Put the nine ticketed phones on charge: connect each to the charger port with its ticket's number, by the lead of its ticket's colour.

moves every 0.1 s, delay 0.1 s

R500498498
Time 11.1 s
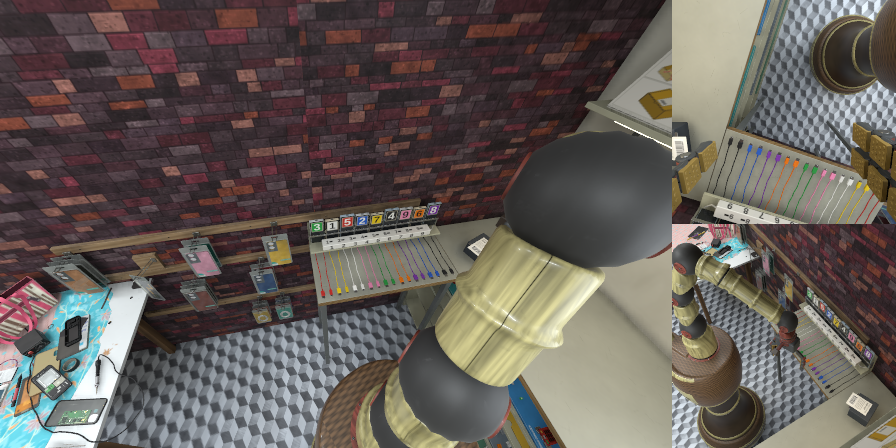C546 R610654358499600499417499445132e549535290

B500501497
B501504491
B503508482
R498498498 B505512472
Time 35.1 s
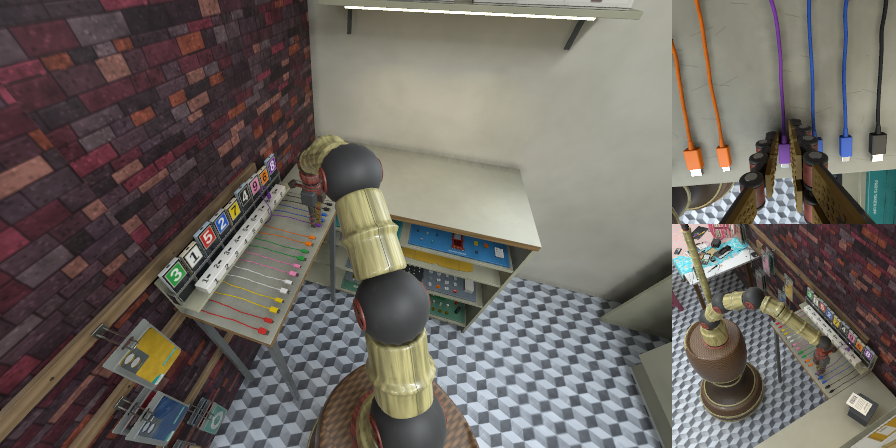C546 R478686433500600500536500593011e506566343

R493456508504499512500
R487457515506499520500
R483462520508499526500
R480464523509499528500
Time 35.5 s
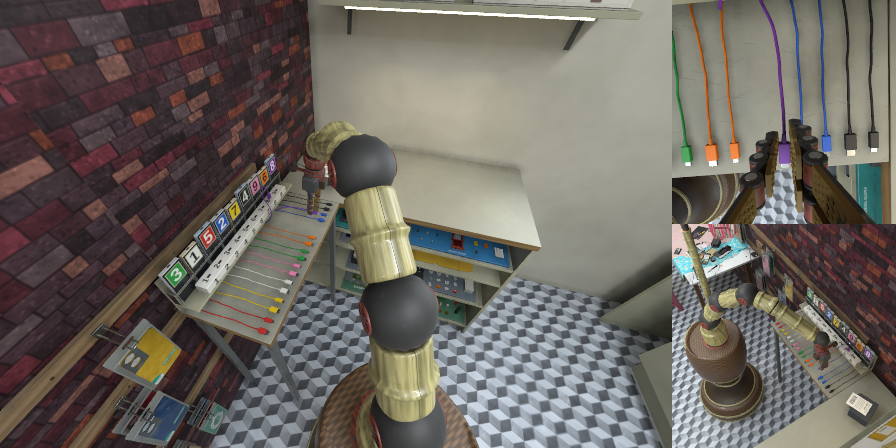C546 R475669437484598506535501594011e511560339

R479466524510499528500
R479465524510499529500
R479465523510500529500
R478465523510500529500
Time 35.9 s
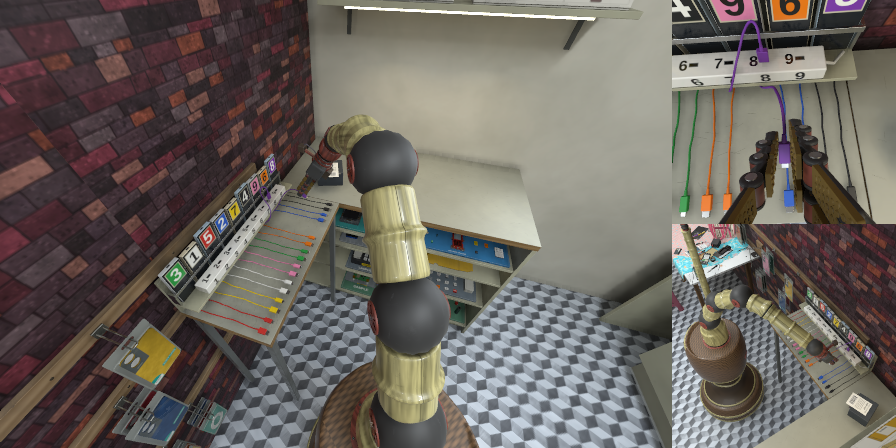C546 R466655447447583517533502594011e518558338

R477465522510499528500
R476465522510499528500
R475466521510500529500
R475466521510500529500
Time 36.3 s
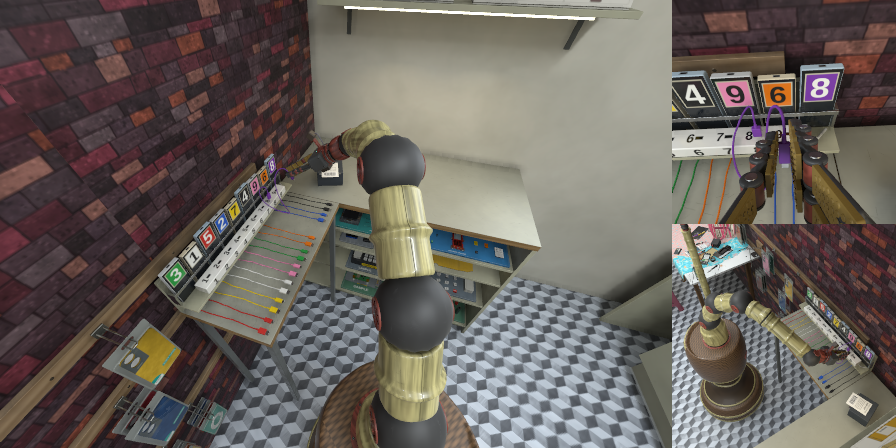C546 R456641457419553526532502595011e522563342

R473469521510500529500
R468473522510501528500
R466485523508501523500
R468497524505501514500
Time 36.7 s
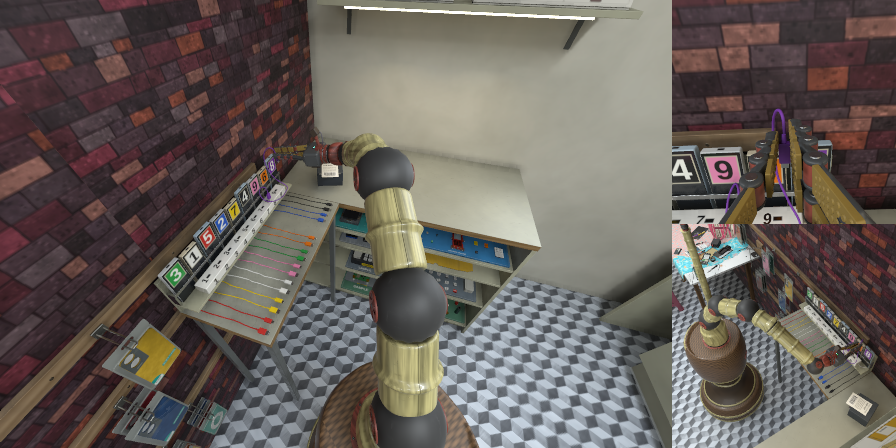C546 R445628467406514531532501595011e520573350

R478505523503500507500
R492507521
R501506514
R502502505500501500500
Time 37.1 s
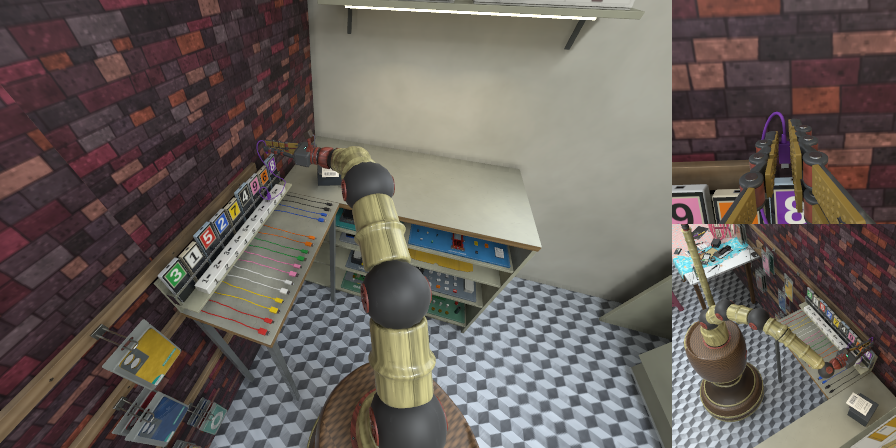C546 R436629477405500531531500595011e516586359

hold
hold
hold
hold
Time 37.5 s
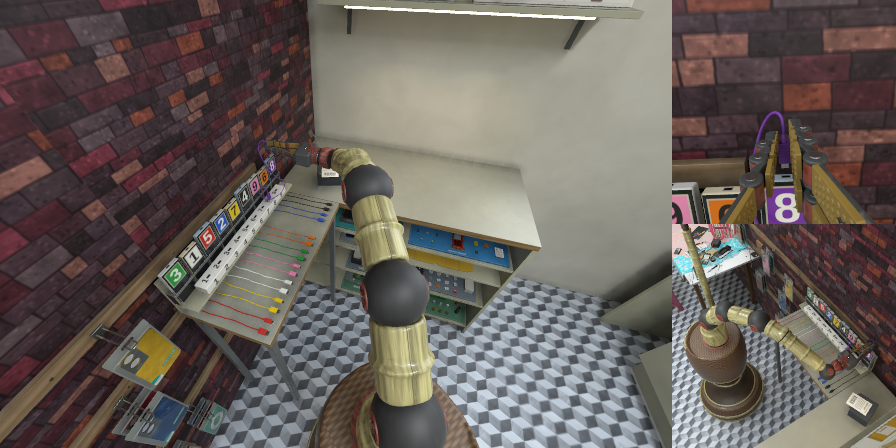C546 R436630479405500532532500595011e516588360

hold
hold
hold
hold
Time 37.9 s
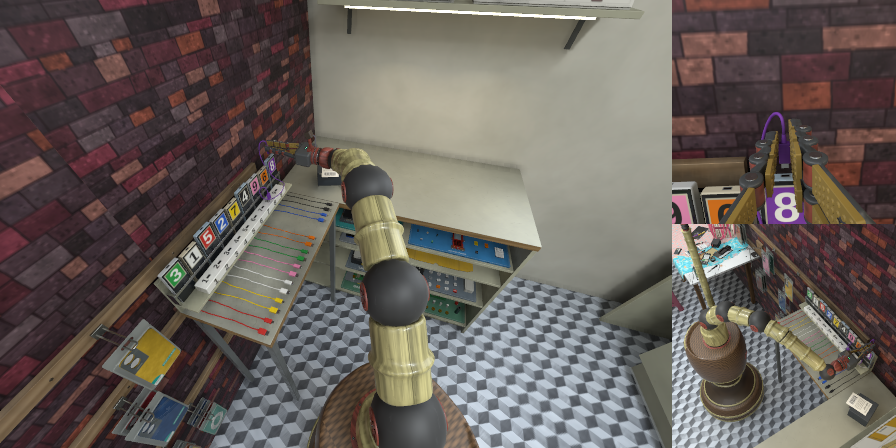C546 R436630479405500532532500595011e516588360

R498500499501499499500
R496503500
R497505499501499499500
R499505498
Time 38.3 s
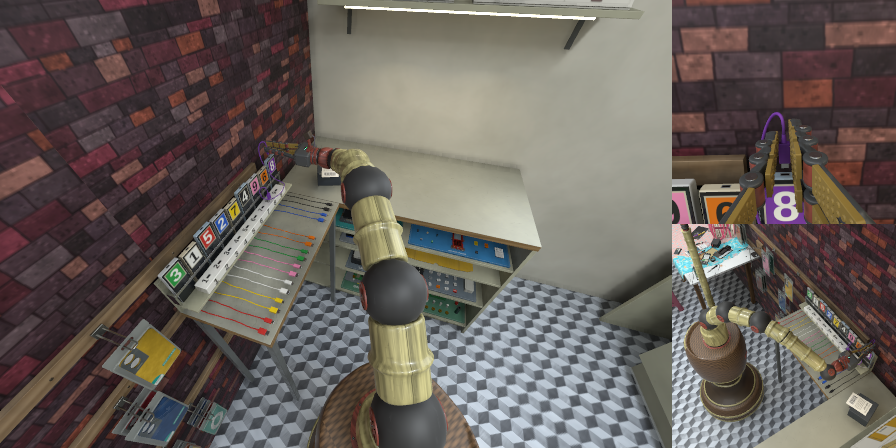C546 R435632479405501531531499595011e516589361

R500504498
R500505498
R500504498
hold
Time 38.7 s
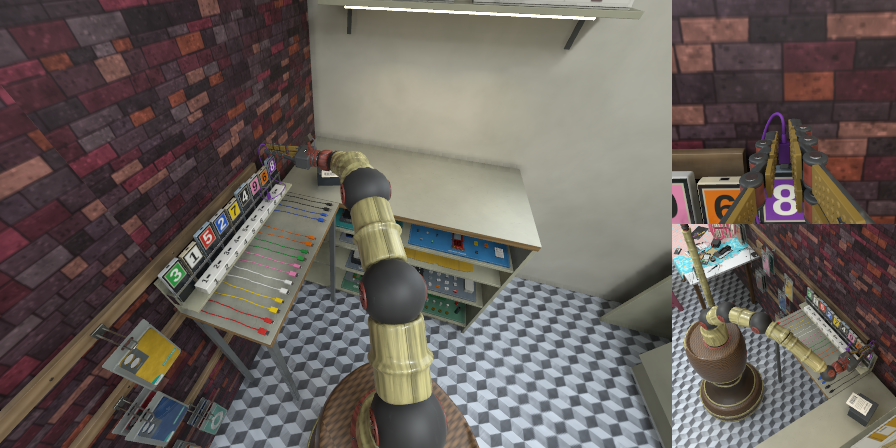C546 R435634479405500531531498595011e515591362

hold
R499505497499499499500
R498509496
R498510496
R499511496498500498500
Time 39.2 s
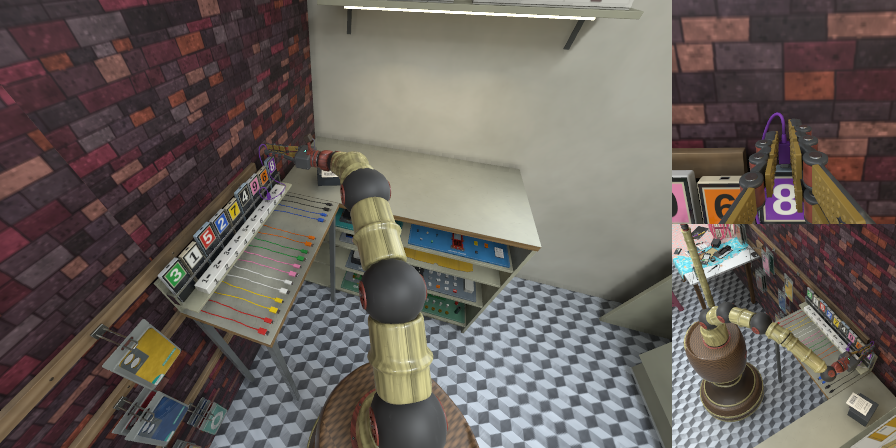C546 R435634479405500530530498595011e515591362

R499513497
R500515498
R500516498498500497500
hold
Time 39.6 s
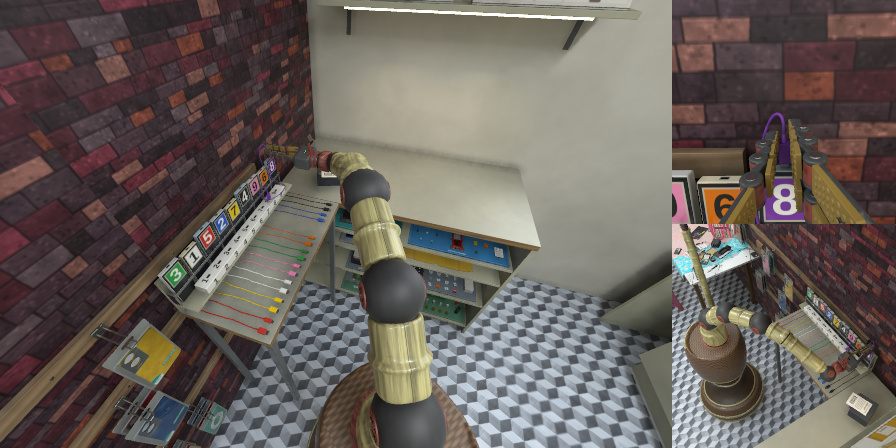C546 R435634480405499531531498595011e515592363

R500517498
R500515498
R499509498498500498500
R499497498500500500500
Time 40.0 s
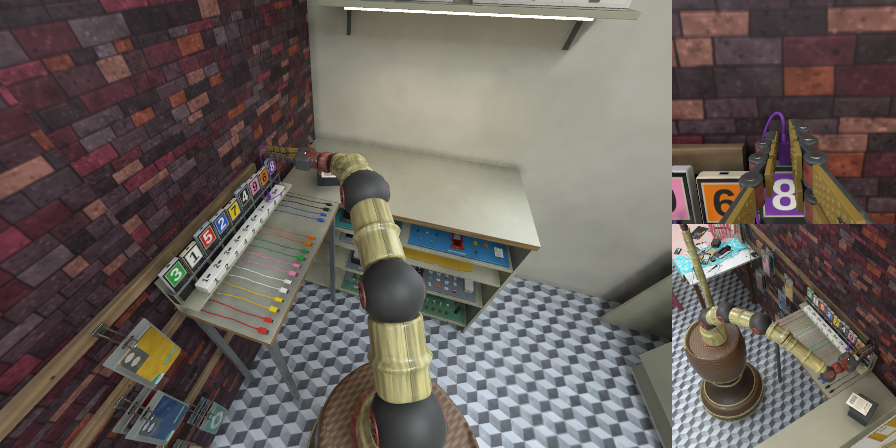C546 R435635480405500531531498595012e515593364

R499496498
hold
hold
R500497497
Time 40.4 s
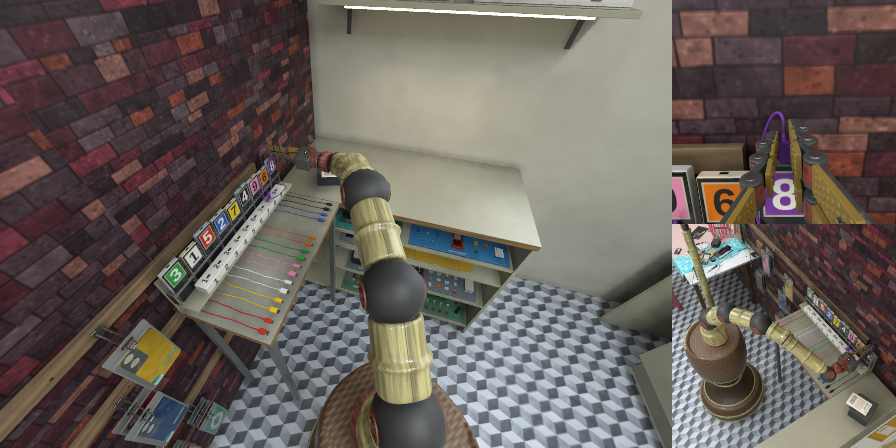C546 R435635479405500530530498595011e515592362

hold
hold
hold
hold
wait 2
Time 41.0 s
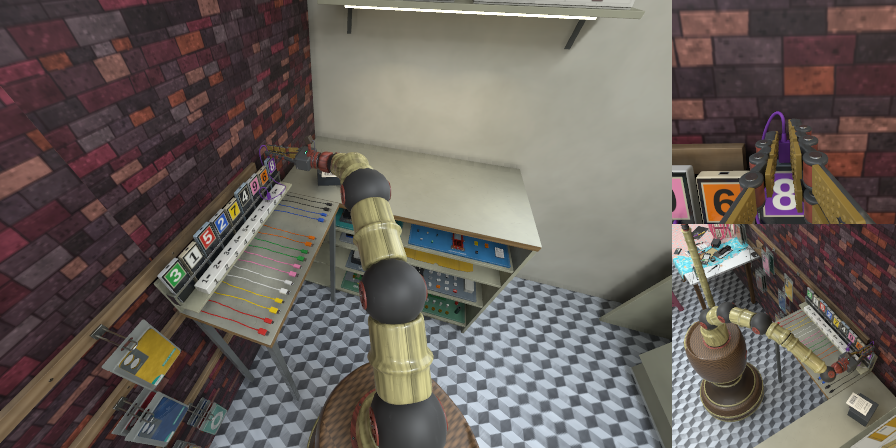C546 R436635478405500531531498595011e516591361

hold
R500497498500500500511
hold
hold
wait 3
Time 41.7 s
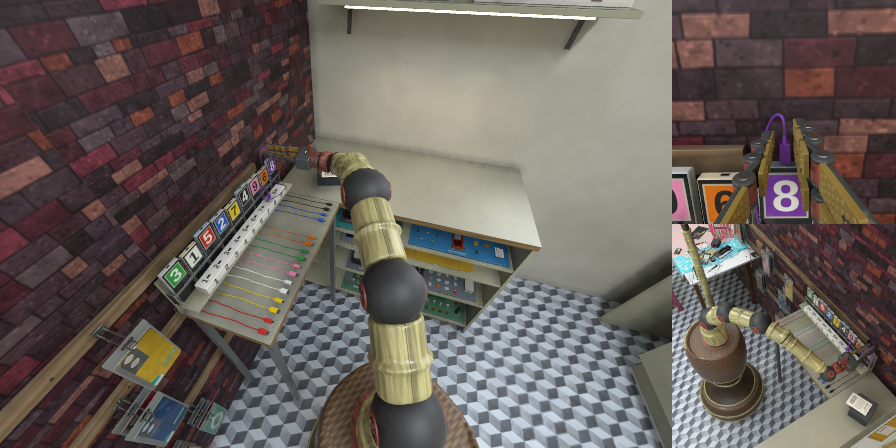C546 R436635479405500531531498595022e516591362

R502499498
R509496495
R519494491499500499500
R529496485497499495500
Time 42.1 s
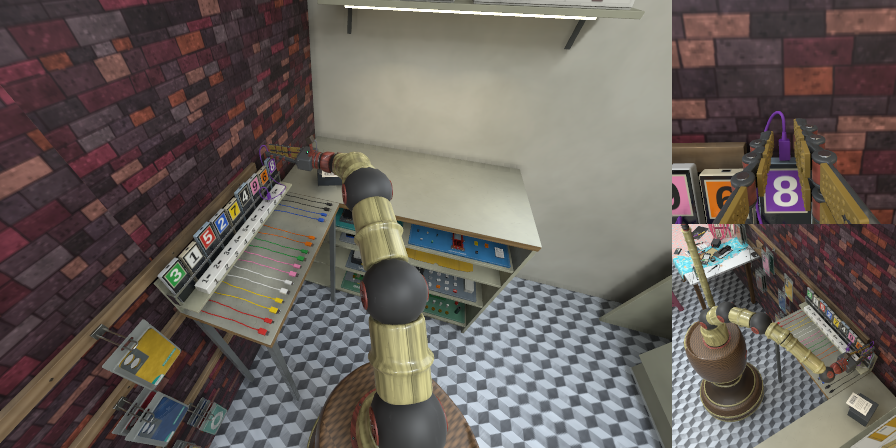C546 R438635478405500531531498595022e517591361

R535503481494497489500
R532511478490496482500
R527518478488496476500
R523520477487496473500
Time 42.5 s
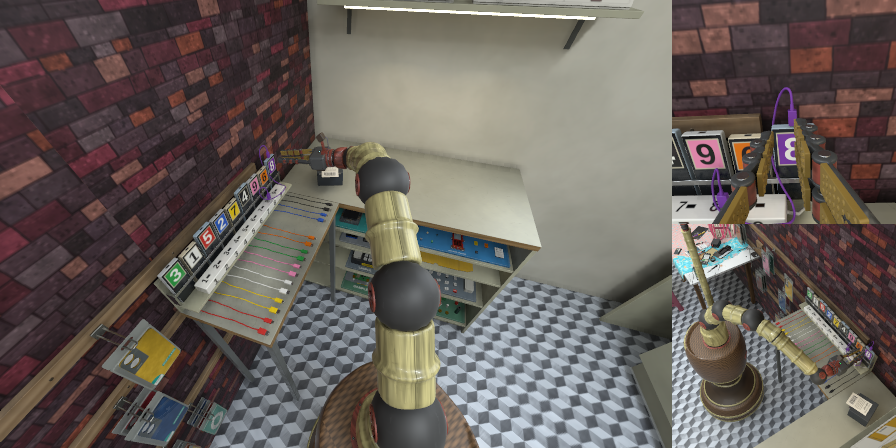C546 R451638470406521526527503596022e522581357

R524521477488496472500
R525520478489497472500
R526520478490497471500
R526519478491497471500
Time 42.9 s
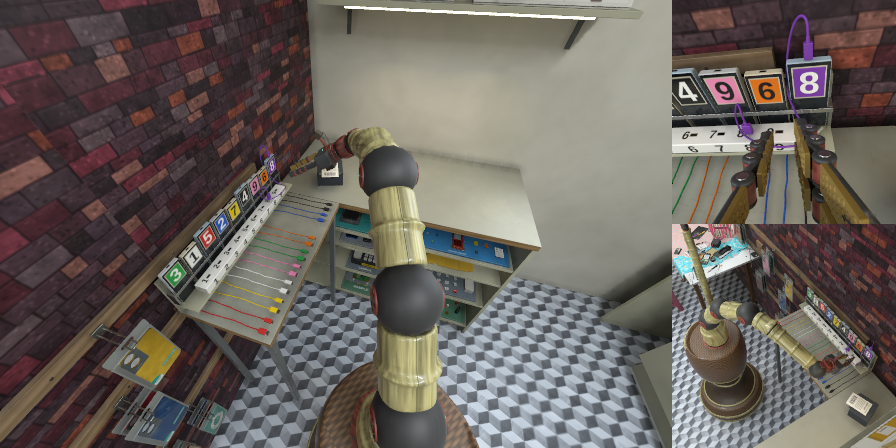C546 R461647461420558515525510596022e524572352

R526519477492497471500
R526520477493498470500
R526519477495498470500
R526520477496498469500
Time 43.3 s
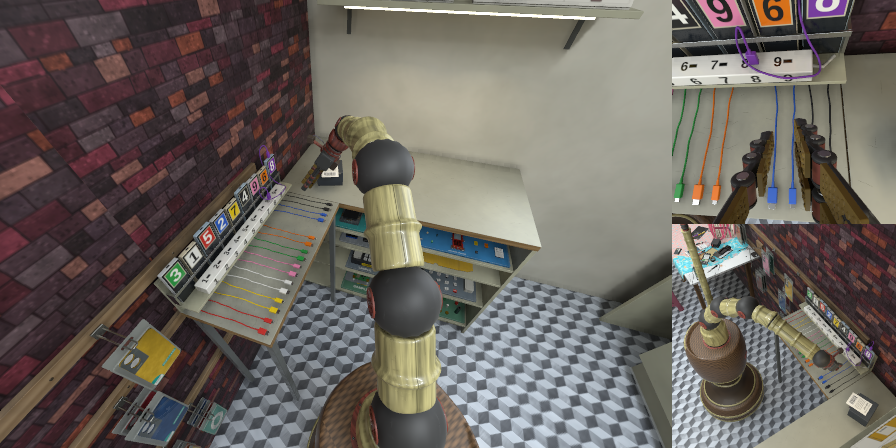C546 R472656452450587505526510596022e520567348

R526519477497499470500
R527519477498499471500
R527519477499499475500
R522516481500500483500
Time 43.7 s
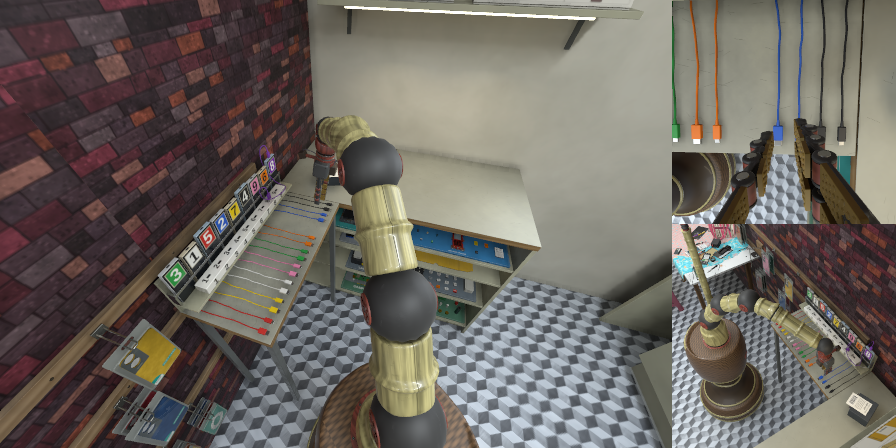C546 R484665443488599500527503596022e514564345

R516511485500500492500
R509505491500500497500
hold
hold
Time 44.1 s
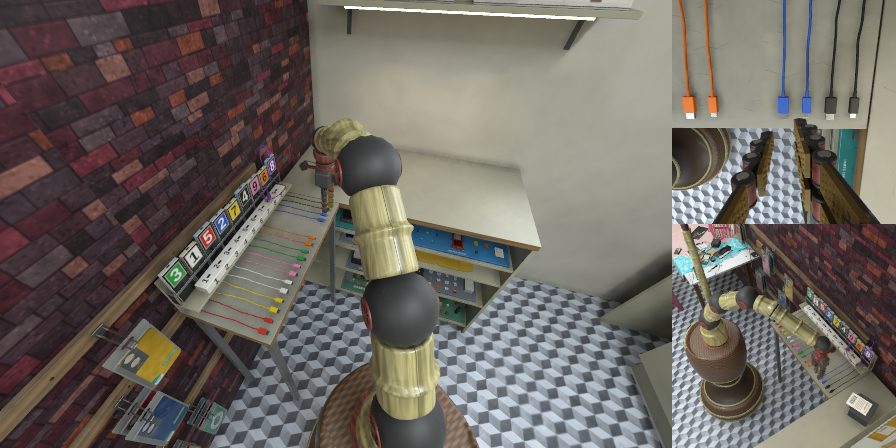C546 R490669438499600500527500596022e512562342

hold
hold
R500498498
R500497497
hold
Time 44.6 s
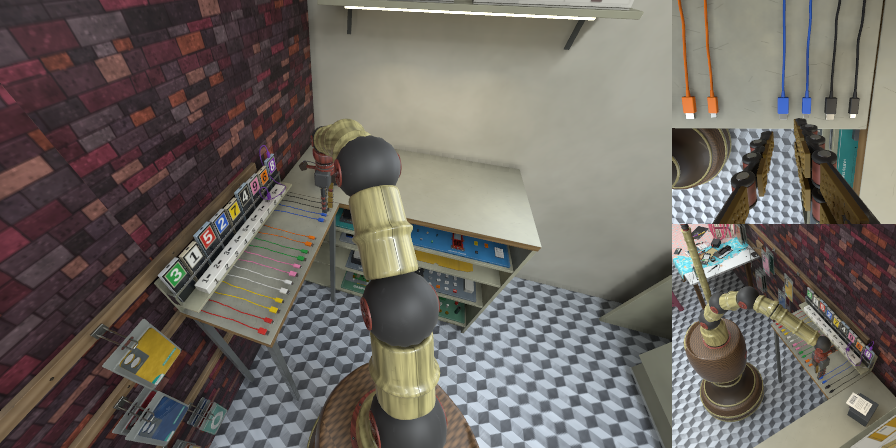C546 R490670438499600500527500596022e512562342

hold
hold
R495505501
R490511502500501500500
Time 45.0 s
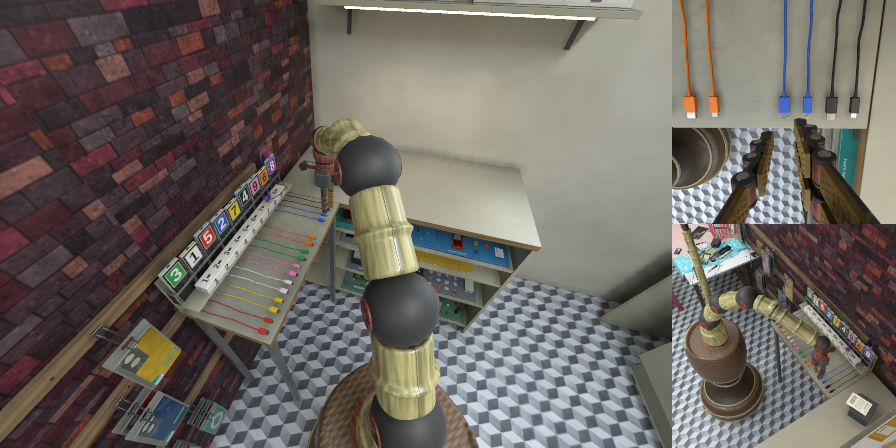C546 R490669438499600500527500596022e512562341

R483519504500503500500
R480523505500503500500
R483527504500503500500
R489526503
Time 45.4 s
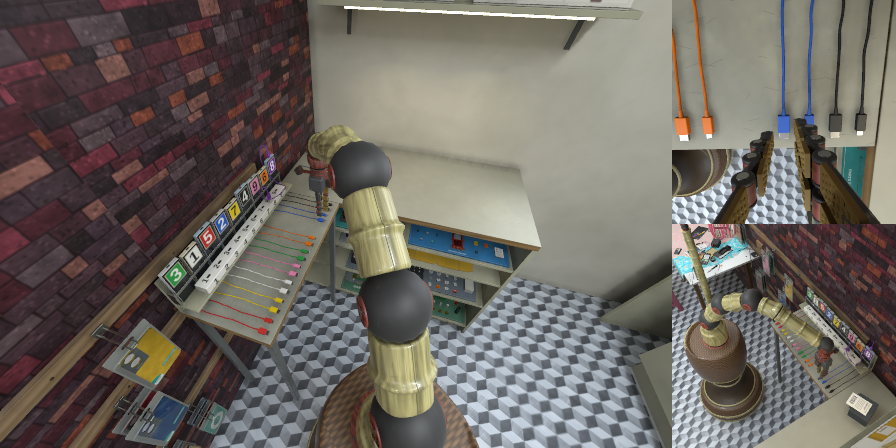C546 R484677440500600499530501595022e509567346

R495520500501501500500
R498513499
R499505499
R500501498
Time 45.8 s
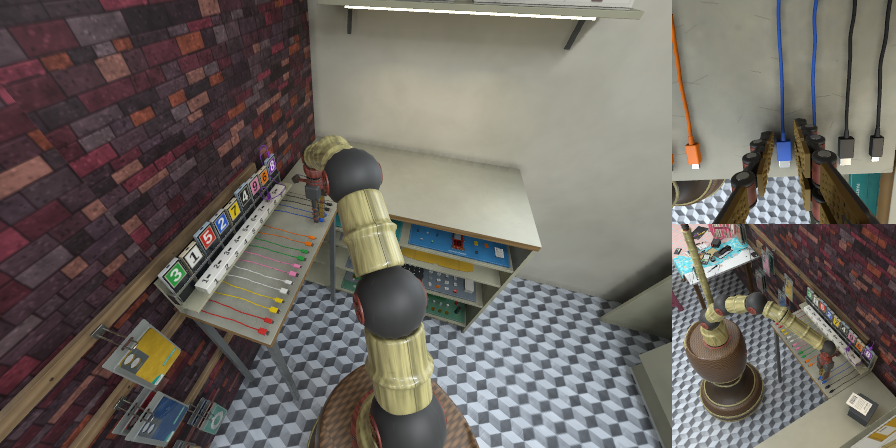C546 R481687441500600500532500595022e507572348

hold
hold
R500500499500500500478
hold
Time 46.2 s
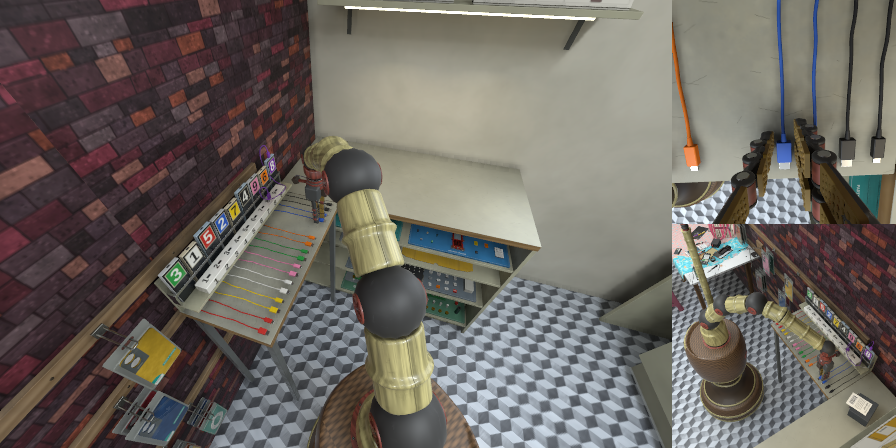C546 R481687441500600500532500595022e507572349

hold
hold
hold
hold
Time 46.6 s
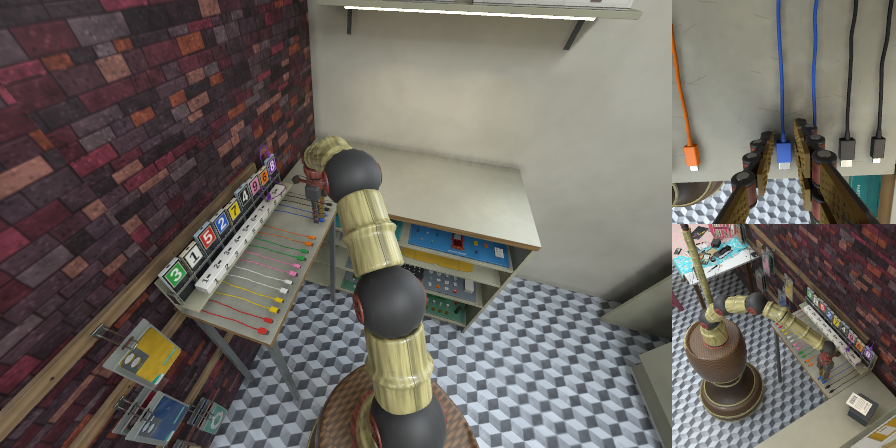C546 R481687441500600500532500595021e506572349

hold
hold
hold
hold
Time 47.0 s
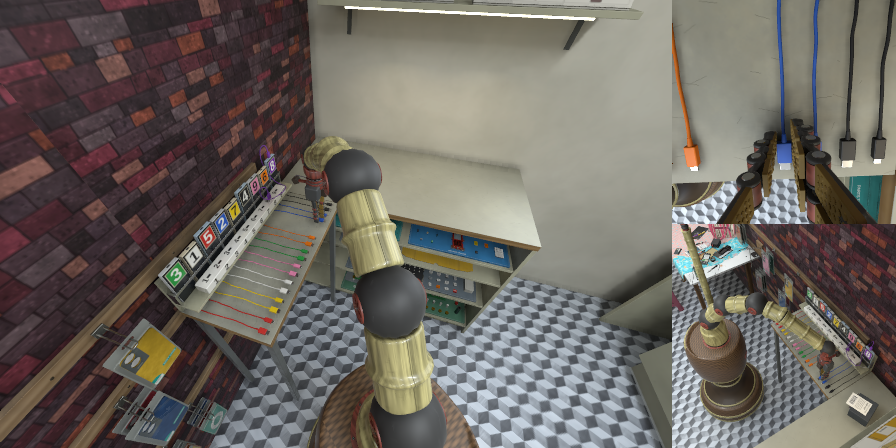C546 R481687441500600500532500595015e507572349

R500494499
R500485498
R497471495501500502500
R492460489502500505500
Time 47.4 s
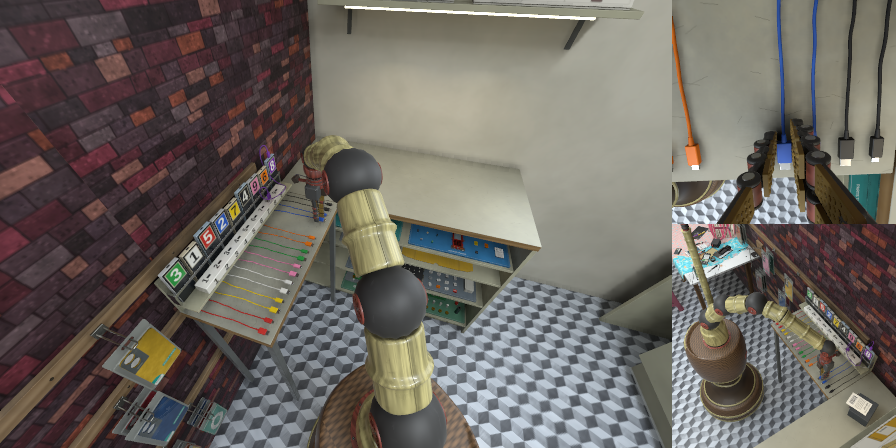C546 R481685441500600500532500595015e507571348

R483461479503500510500
R472472468505500517500
R464482460507499523500
R462485458508499527500
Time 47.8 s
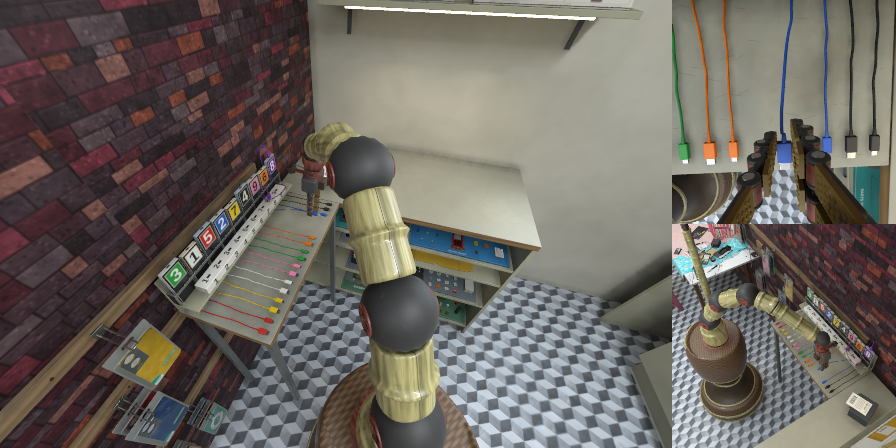C546 R474671433486599505532500595015e510559337

R462485458508500528500
R463486459508500528500
R463486459508500528500
R463486458508499528500
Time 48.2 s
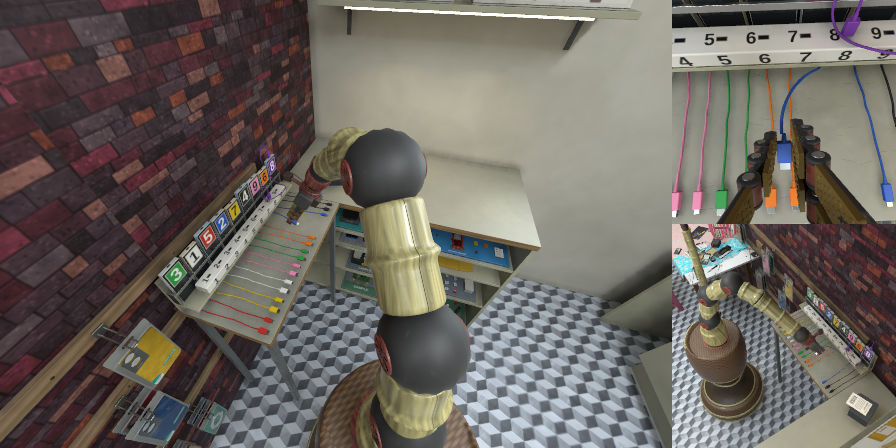C546 R457666417450585517532500595015e515549320

R463486458508499527500
R463486458509499527500
R463485459509500528500
R463485459509500529500
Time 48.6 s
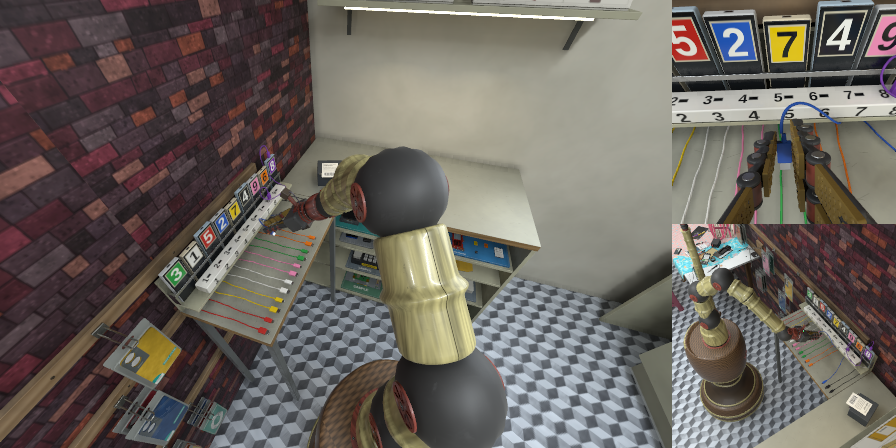C546 R441660400422557526531500595015e518549308

R462488459508499528500
R461492461509499528500
R461498465508500524500
R463506469506500519500
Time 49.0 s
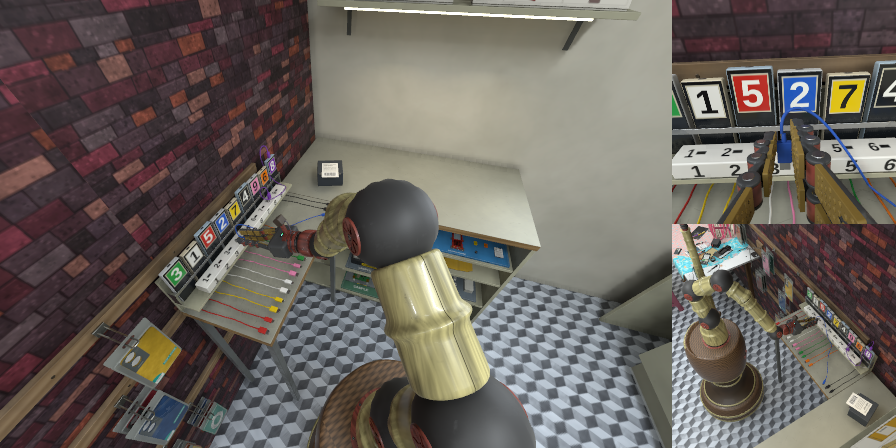C546 R425655384407520531532500595015e514558304

R468509474504500512500
R475509481502500506500
R485505488
R495502494
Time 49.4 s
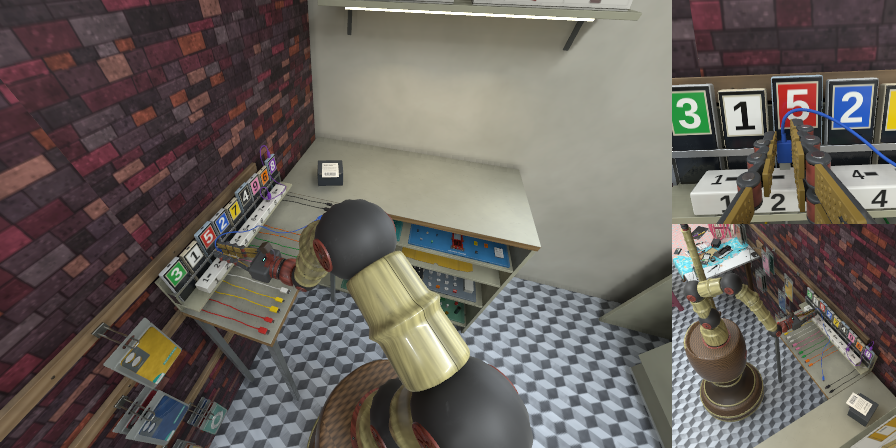C546 R412658373406500533533500594015e505567307

hold
hold
hold
hold
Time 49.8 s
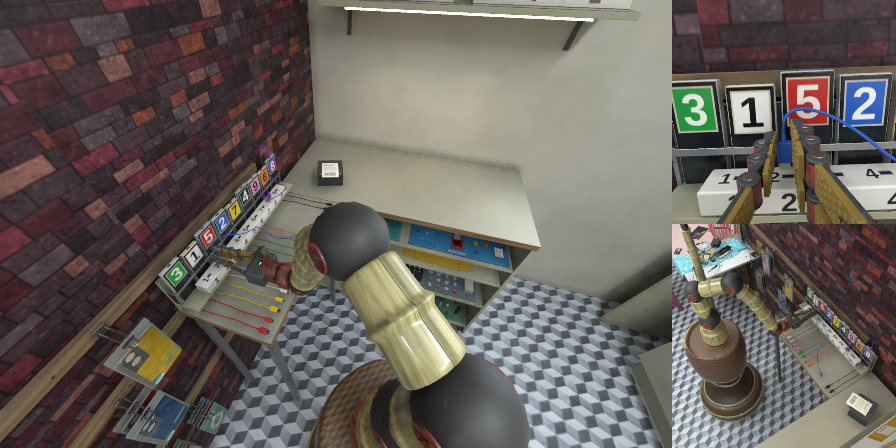C546 R410659372405500532532500595015e504568307

R501498500
R502498501
hold
hold
hold
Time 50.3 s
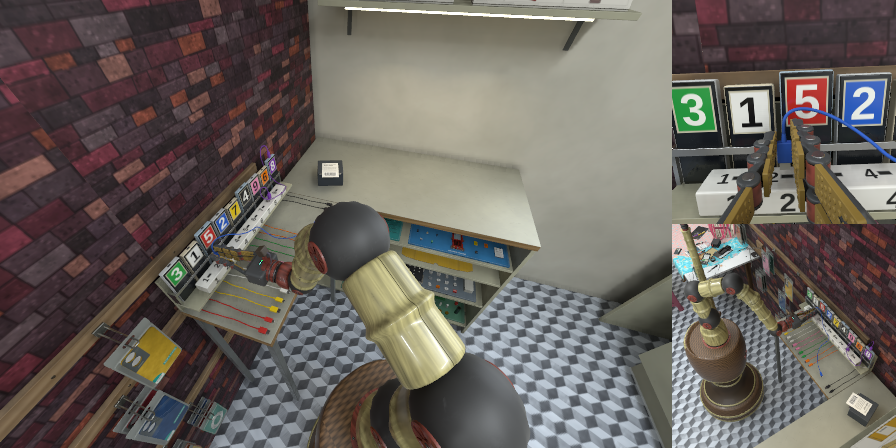C546 R410659372405500532532500595015e504568307

R502500501
R503502502
R503503501
R502503500
R502504499
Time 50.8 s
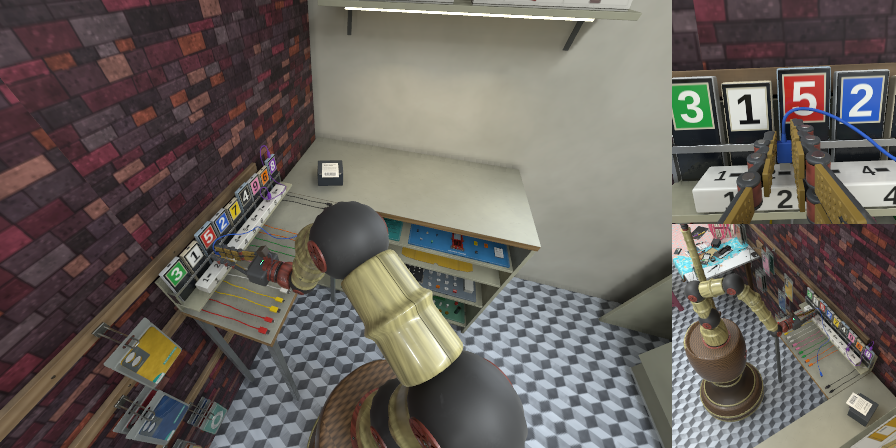C546 R410661373405500532532500595015e504568308

R502505499
hold
hold
R501504497499499499500
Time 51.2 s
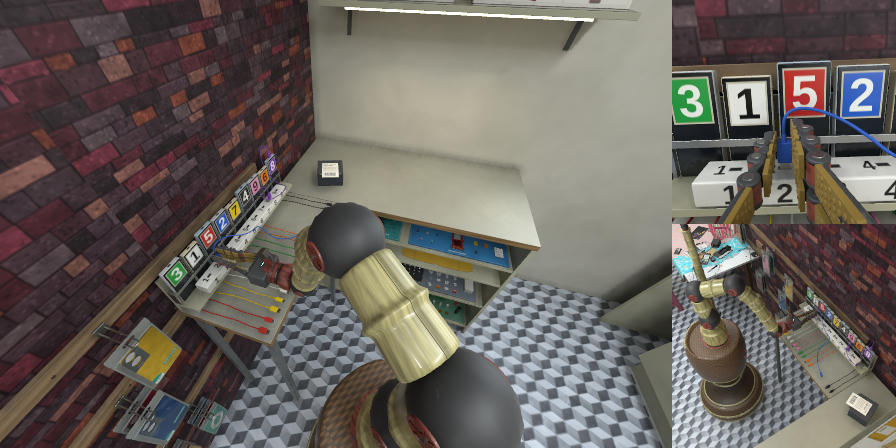C546 R410662373405499532532500595015e503570309

R501507496498499499500
R501507496
R502507496
R502508497
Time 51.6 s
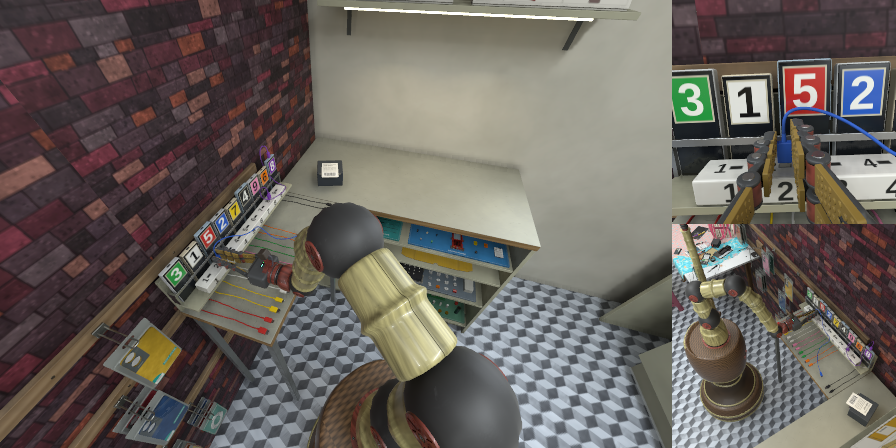C546 R410663373405499532532500595015e502571310

R502510498
R502510498498500497500
R502511498
hold
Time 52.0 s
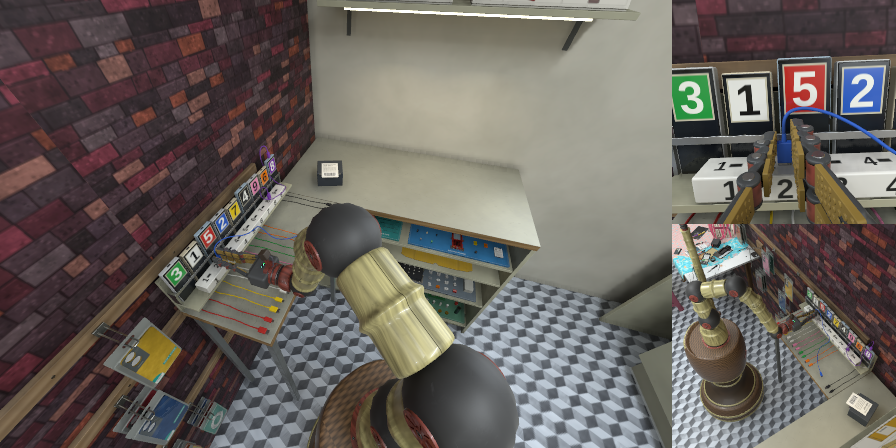C546 R410664373405499532532500595015e501571311

R502506498499500498500
R502502499500500499500
R501498499500500500500
R501497499
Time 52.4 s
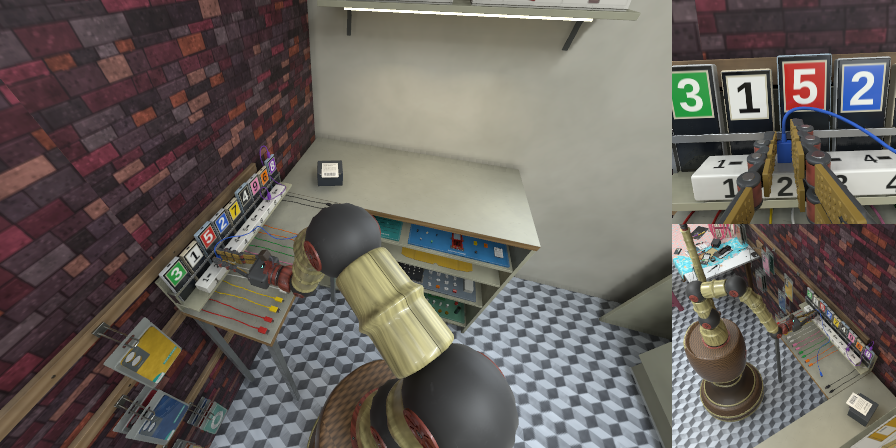C546 R410664373405499532532500595015e501572311

hold
hold
hold
R501497499500500500510
R501497499500500500507
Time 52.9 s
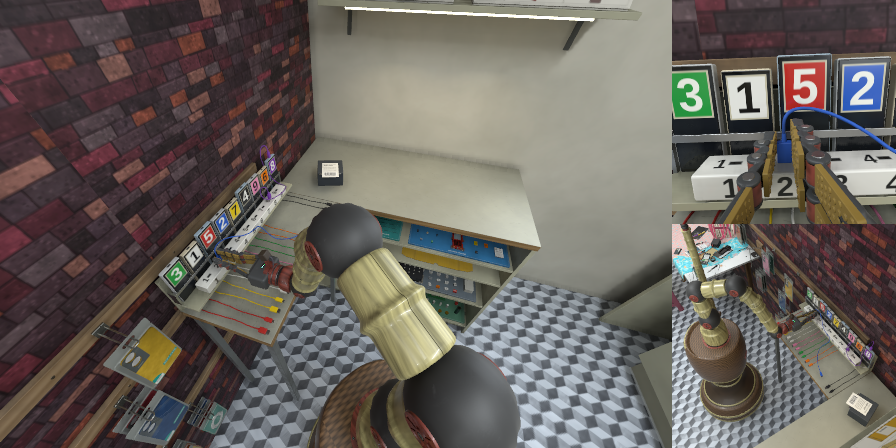C546 R411664373405499532532500595015e502571310

hold
hold
R502498500500500501500
hold
